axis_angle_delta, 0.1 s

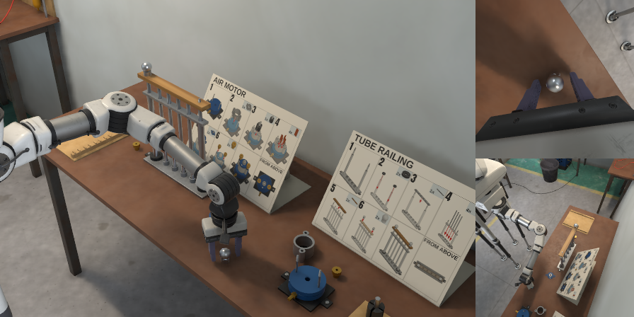R 652 -352 21, 0 0 -100, -86 51 0, 58. Base. Camera -102 -1143 1117, 58 57 -58, 70 -72 0

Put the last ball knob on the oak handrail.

position: 0.0 0.0 0.0; gripper: 1.8
